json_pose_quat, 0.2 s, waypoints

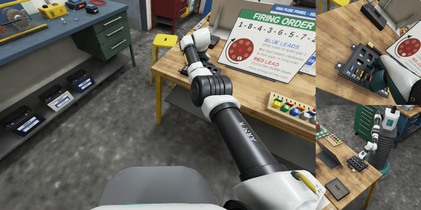R 721 -241 52, -16 7 -98, 79 -59 -17, 14, tips 15 26 124, 15 68 125, 6 43 74, -10 40 66, -21 39 59. Base. Camera 104 -4 530, 59 -1 -81, -1 -100 0
{"arm": {"position": [0.721, -0.241, 0.052], "rotation": [0.066, -0.890, -0.448, 0.057], "gripper": 0.014, "thumb": [0.015, 0.026, 0.124], "index": [0.015, 0.068, 0.125], "middle": [0.006, 0.043, 0.074], "ring": [-0.010, 0.040, 0.066], "little": [-0.021, 0.039, 0.059]}, "base": [0.000, 0.000, 0.000]}

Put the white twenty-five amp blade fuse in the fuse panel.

{"arm": {"position": [0.721, -0.240, 0.050], "rotation": [0.061, -0.890, -0.449, 0.049], "little": [-0.022, 0.039, 0.059]}}
